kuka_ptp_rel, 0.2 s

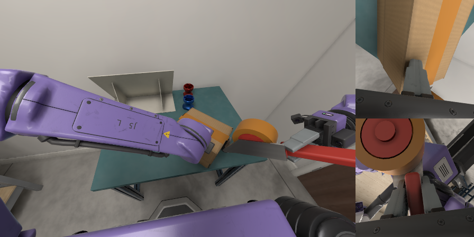R joints 113 120 88 126 38 -134 -81, 214 -315 289, -28 91 -31, -41 -40 -82, 27. L joints 148 5 71 123 -69 -45 -3, 330 -134 187, 42 -41 -81, 57 -58 58, 0. Torso joints 641. Base. Head -8 50. Camera 125 -11 573, 64 -9 -77, -14 -99 0

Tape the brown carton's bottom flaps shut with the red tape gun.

R: PTP_REL {A1 -1.35, A2 0.85, A3 -0.89, A4 0.46, A5 -1.31, A6 0.06, A7 -2.18}
R: GRIP(16.3)
L: PTP_REL {A1 0.02, A2 0.21, A3 0.17, A4 -0.07, A5 0.42, A6 -0.24, A7 -0.32}
SET_torso({t1 -1.8})
